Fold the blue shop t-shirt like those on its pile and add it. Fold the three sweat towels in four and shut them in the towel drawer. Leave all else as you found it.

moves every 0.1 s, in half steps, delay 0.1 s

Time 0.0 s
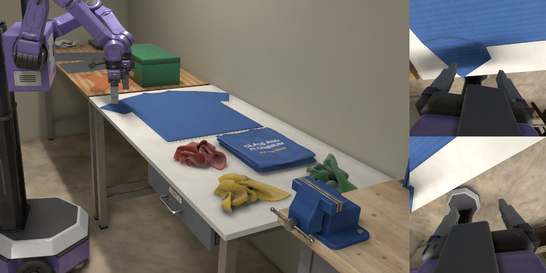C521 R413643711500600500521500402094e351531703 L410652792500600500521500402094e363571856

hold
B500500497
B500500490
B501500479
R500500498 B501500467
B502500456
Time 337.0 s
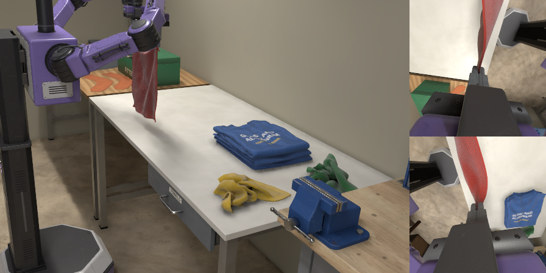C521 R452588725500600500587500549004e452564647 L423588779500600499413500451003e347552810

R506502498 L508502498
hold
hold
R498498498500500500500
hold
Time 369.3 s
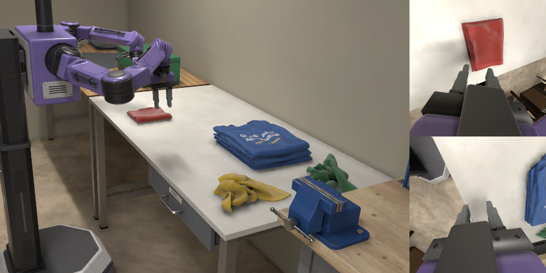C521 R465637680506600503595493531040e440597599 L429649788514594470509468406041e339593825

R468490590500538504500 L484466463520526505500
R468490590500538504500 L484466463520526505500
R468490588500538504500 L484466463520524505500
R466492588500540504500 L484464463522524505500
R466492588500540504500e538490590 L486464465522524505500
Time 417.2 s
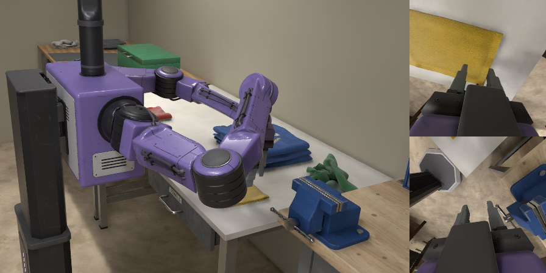C521 R535628520500600500600500497043e511593442 L539667582492599514545517412046e475598620

L501536488500502498500
L499540486500504498500
L499540486e499528486
L499538486
L500532490500502500500
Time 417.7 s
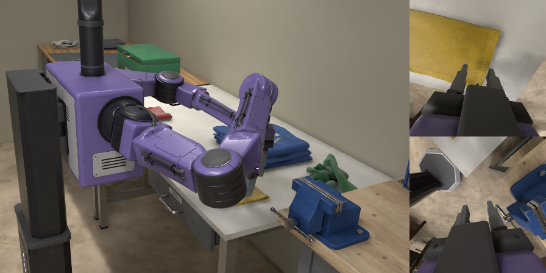C521 R535628520500600500600500497043e511593442 L539675580493599515544516411046e475603617

L500524492
L500514494
hold
hold
hold
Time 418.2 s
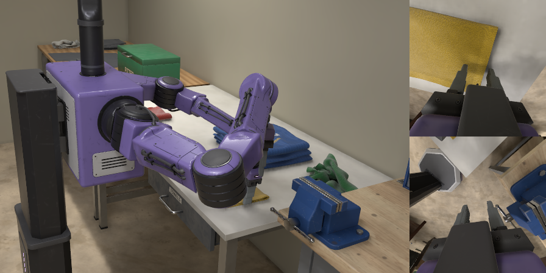C521 R535628520500600500600500497043e511593442 L539679578493599515543516411046e475605615

L500502502
L500508502
L500514502
L500516502
L500514502
L498512502
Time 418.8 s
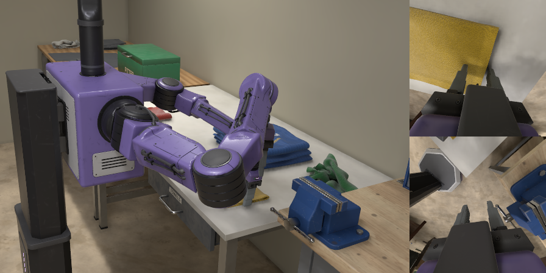C521 R535628520500600500600500497043e511593442 L539681578493599515543517411046e475606614

L498510500
L498510502
hold
L498508500
hold
hold
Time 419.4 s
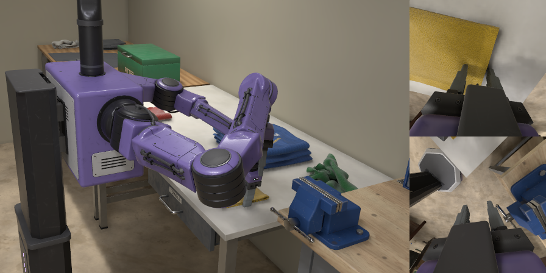C521 R535628520500600500600500497043e511593442 L539682578493599514543516411046e475606615

L498506500
hold
L498506502502502500496
hold
L496506504502500500496
L496506506
L496506508502500502494
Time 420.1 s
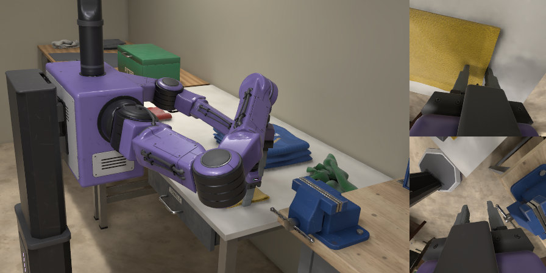C521 R535628520500600501600500497043e511593442 L539682578494599515543516411039e475606615

L494506510
L494506508500500502495
L494506510
L496506508500500500495
L496504508
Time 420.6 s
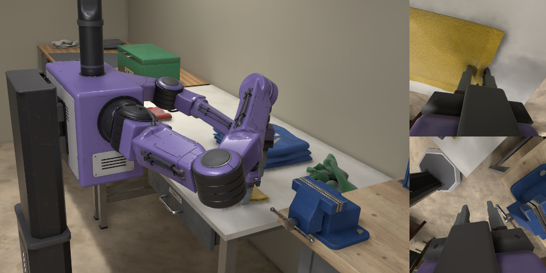C521 R535628520500600501600500497043e511593442 L538682580493599515543516411024e474606616

L496504506500502500495
L496506508
L498506506500500500495
L496506508
L496506508500500500494
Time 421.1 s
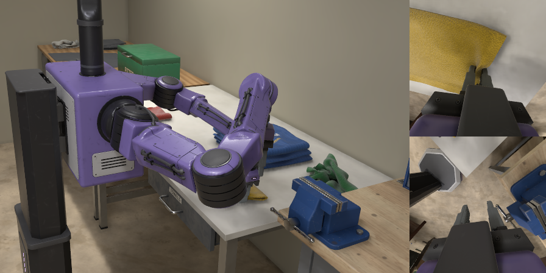C521 R535628520500600501600500497043e511593442 L537682581493599515543517411016e474605618

hold
L498506508500500500493
L498506508
L498508508500500500494
L496506508498500500494
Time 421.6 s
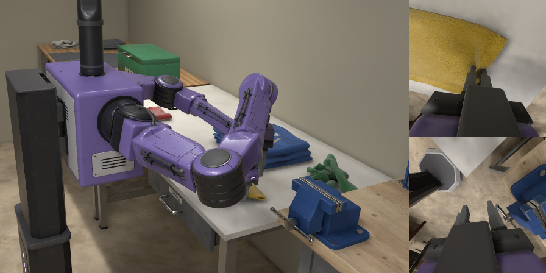C521 R535628520500600501600500497043e511593442 L537682582494599516542517411012e474605619

L496506508498500500494
hold
hold
hold
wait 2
L500492504496500500500
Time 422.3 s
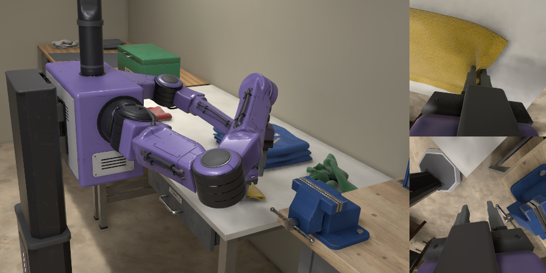C521 R535628520500600501600500497043e511593442 L537682582494599515542516411012e474605620

L498480506492500498500
L496464510488500497500
L493452514484500495500
L491446516482500493500e481476567
L489446521480498491500e472480575
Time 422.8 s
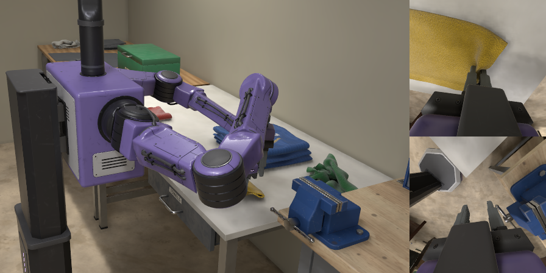C521 R536628520500600501600500497043e511593442 L536676584496600508543509410011e472600629

L487450527479498489500e468486578
L486452533477500489500
L482456537477500489500
L480458539477500489500
L480466543477500489500
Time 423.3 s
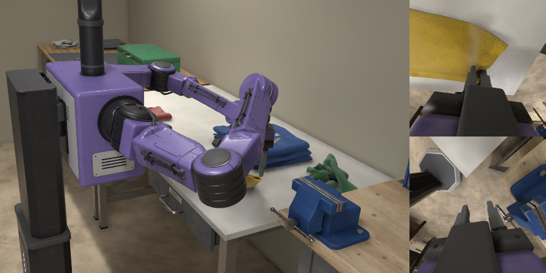C521 R536628520500600500600500497043e511593442 L533666590504600493543492410011e464597645

L480472543477500489500e439512573
L478478545475500487500
L476480547473500487500
L476482551473500485500
L476484551473500487500
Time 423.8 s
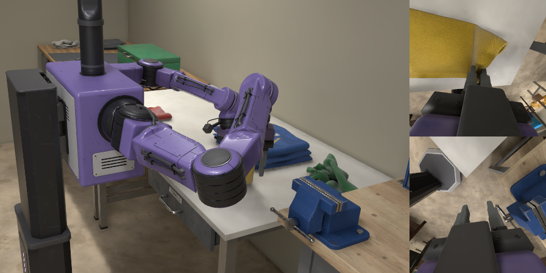C521 R536628520500600501600500497043e511593442 L529660599513596476541473413012e450600660

L476488551473500487500
L476492549473500487500e422528546
L476498549473500485500e422534540
L476504547473500485500e424534534
L476512549475500485500e425534528
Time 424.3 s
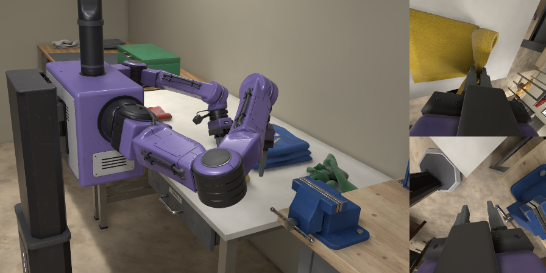C521 R535628520500600501600500497043e511593442 L524658610522588458538453420012e434606669

L476518547475500487500
L476524547473500487500
L478528545473500487500
L478530543475500487500
L480530541477500487500
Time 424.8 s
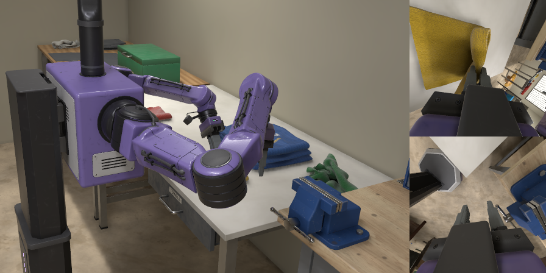C521 R535628520500600501600500497043e511593442 L519663619530576443532435431012e420612673

L480534539479500489500
L482536539479498489500
L482542537479498489500
L482542533481498489500
L485538527484500491500e478532491
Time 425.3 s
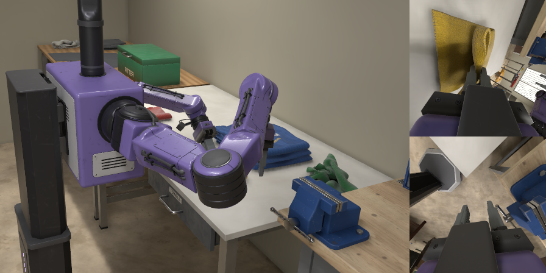C521 R535628520500600501600500497043e511593442 L515670628537564432526423442012e412617673

L489528521488500493500
L495518512
hold
hold
hold
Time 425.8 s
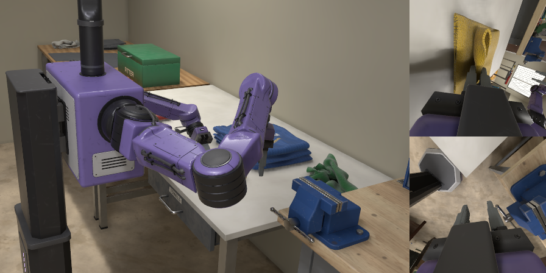C521 R535628520500600500600500497043e511593442 L513675631539558428523418447012e411621672

hold
L496502502496500498504
L494504506492502496520
L492498506
L494488508498502498500
L489486519502500500500
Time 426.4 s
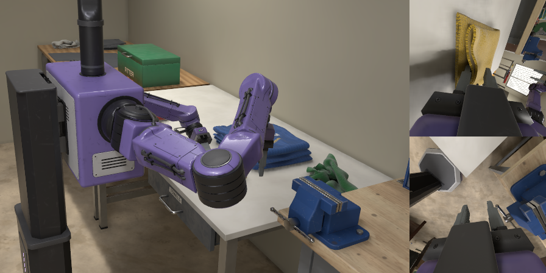C521 R535628520500600500600500497043e511593442 L512675632539555426522416450032e410621672

L483490531504500502500
L478494541506500504500
L476494545508500506500
L474492547510500508500
L476486545514500507500
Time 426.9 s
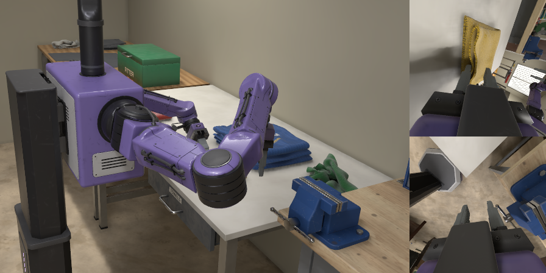C521 R535628520500600500600500497043e511593442 L508673639538558428523419446032e406617673

L478482539516500507500
L483478531518502507500
L489476521520504505500e490482504
L495474512524504503503
L496472506528506501500
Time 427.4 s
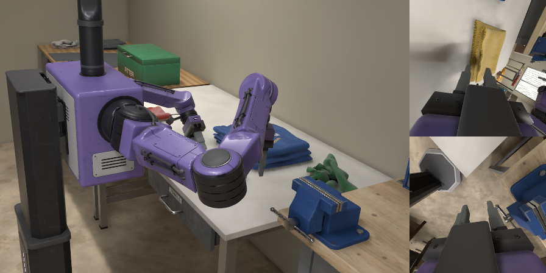C521 R535628520500600500600500497043e511593442 L505669646535569436526427437033e404612675

L498468504530506499500
L498464504530508497500
L498462504530508499500
L496460506530508499500
L496456506530508499503
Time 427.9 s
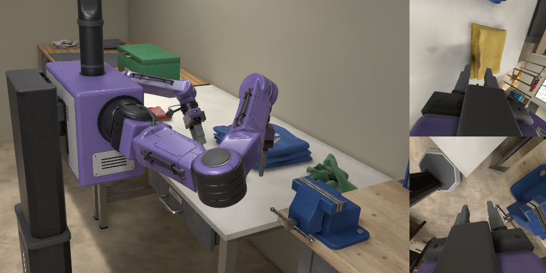C521 R535628520500600500600500497043e511593442 L504662647533580450522442421035e403607676

L496452504530506499500
L496450504530506499500
L498456502526506499500
L498464502520504499500e500490502
hold
